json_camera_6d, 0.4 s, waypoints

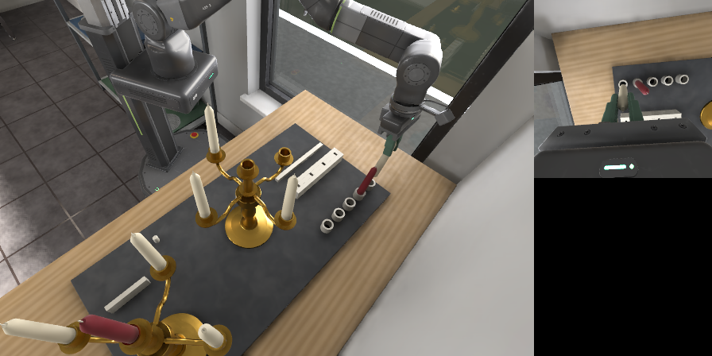R 323 -77 726, 8 66 75, -72 56 -41, 16. Camera 742, 4 -56 -83
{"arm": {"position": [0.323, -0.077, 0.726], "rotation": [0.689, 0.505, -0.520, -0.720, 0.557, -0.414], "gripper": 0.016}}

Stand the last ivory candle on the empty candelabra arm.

{"arm": {"position": [0.272, -0.143, 0.642], "rotation": [0.692, 0.504, -0.516, -0.719, 0.548, -0.429], "gripper": 0.000}}
